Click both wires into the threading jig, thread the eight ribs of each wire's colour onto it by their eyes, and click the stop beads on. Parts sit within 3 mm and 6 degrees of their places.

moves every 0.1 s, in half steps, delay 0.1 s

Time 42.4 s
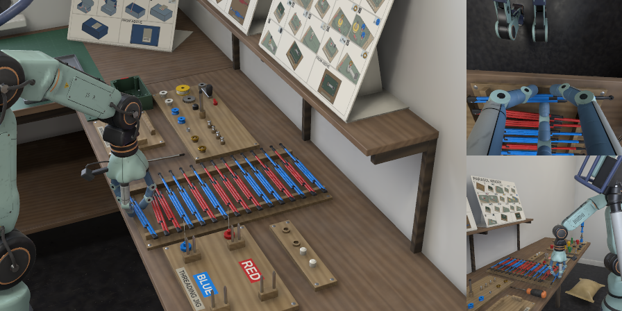C532 R432734569500600500508500600024t500480646i517509647m482510647e391623510

Rt500499500i494497499
Rt500501500i498500500m502499500
Rt500503498i496498497m507496497
Rt500506498i494497496m509495496
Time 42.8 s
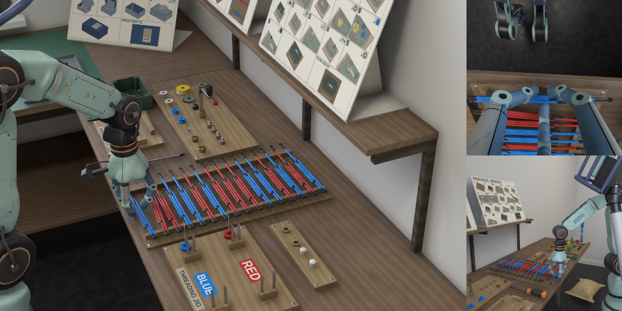C532 R432734569500600500508500600021t500481647i513506647m481511647e391623510

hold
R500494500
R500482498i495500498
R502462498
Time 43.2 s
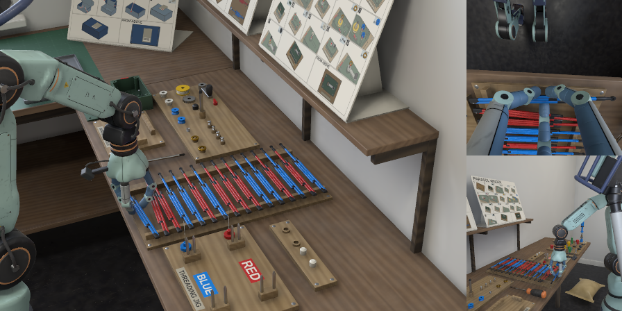C532 R432733569500600500508500600016t500485645i512504645m482510646e390623510

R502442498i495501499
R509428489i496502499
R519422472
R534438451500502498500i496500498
